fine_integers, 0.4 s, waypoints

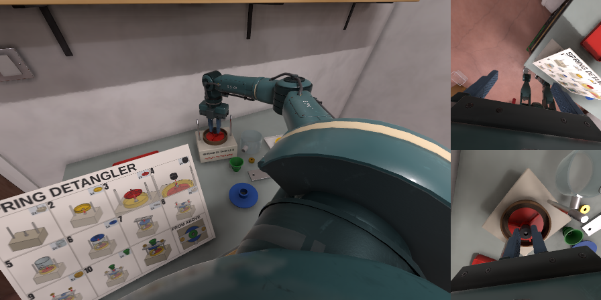R 508 -521 122, 0 1 -100, -94 -33 0, 22. L 464 230 390, 0 0 -100, 0 -100 0, 110. Base. Head -51 41. Camera 82 -65 550, 47 -58 -66, -78 -63 0
50781,-52056,12163,-25549,18187,123,2232,46350,23010,38996,31408,6,6,11000,0,0,0,-8928,7235

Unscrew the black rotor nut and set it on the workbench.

50811,-52143,12171,-30913,5262,-50,1706,46358,22986,38982,31412,6,0,11000,-20,-17,-1,-8901,7224
